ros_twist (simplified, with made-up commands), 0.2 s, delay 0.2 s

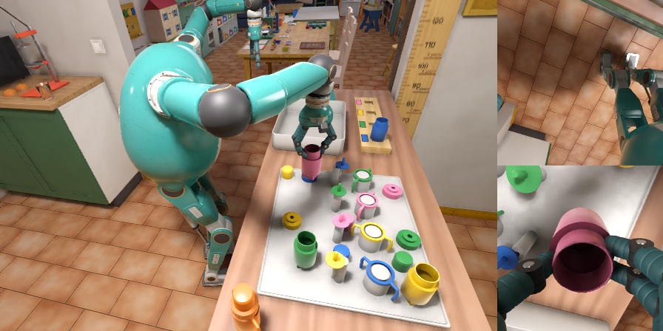R 406 -332 1021, 1 1 -100, -100 1 -1, 35, tips 0 -26 144, 12 26 146, -12 27 146. L 329 331 1098, 0 -1 -100, 0 -100 1, 126, tips 0 75 145, 12 -74 147, -12 -74 147. Base. Camera 179 -961 1475, 5 79 -61, 99 -11 -6

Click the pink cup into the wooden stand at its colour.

right_twist: {linear: {x: 0.000, y: 0.000, z: 0.000}, angular: {x: 0.00, y: 0.00, z: 0.00}}
right_gripper: {position: 0.021}
right_thumb: {thumb_x: 0.000, thumb_y: 0.000, thumb_z: 0.000}
right_index: {index_x: 0.000, index_y: 0.000, index_z: 0.000}
right_middle: {middle_x: 0.000, middle_y: 0.000, middle_z: 0.000}
left_twist: {linear: {x: 0.000, y: 0.000, z: 0.000}, angular: {x: 0.00, y: 0.00, z: 0.00}}
left_gripper: {position: 0.126}
left_thumb: {thumb_x: 0.000, thumb_y: 0.000, thumb_z: 0.000}
left_index: {index_x: 0.000, index_y: 0.000, index_z: 0.000}
left_middle: {middle_x: 0.000, middle_y: 0.000, middle_z: 0.000}
cmd_vel: {linear: {x: 0.001, y: 0.006}, angular: {z: 0.01}}
